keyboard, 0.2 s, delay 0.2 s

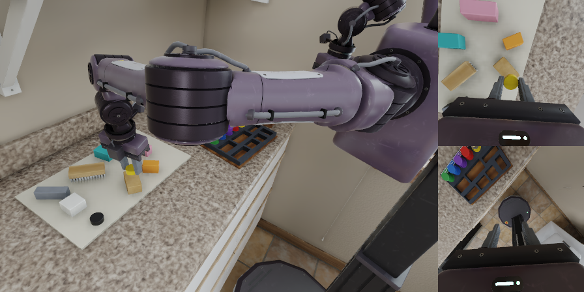R 363 286 722, 0 100 0, 95 0 31, 48. L -180 481 519, 6 99 16, 94 0 -35, 31. Base. Camera 577, 8 59 81, 99 -13 0

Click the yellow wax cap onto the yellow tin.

L> d31 w37 e2 x31
